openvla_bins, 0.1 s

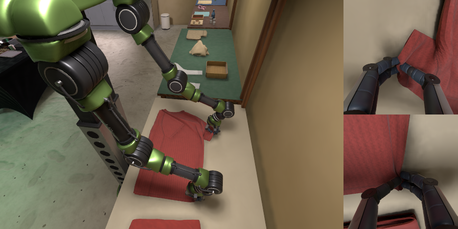R 124 435 868, 7 69 72, 98 8 -17, 0, tips 0 -7 142, 12 7 145, -12 7 144. L 286 123 1149, 9 69 71, -98 -6 19, 0, tips 0 6 142, 12 -7 144, -12 -8 145. Base. Camera 1748, -5 -69 -72

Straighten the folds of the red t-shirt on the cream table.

128 128 128 128 128 128 0 128 128 128 128 128 128 128 128 128 130 126 130 128 130 127 0 128 128 128 128 128 128 128 128 128 128 128 128
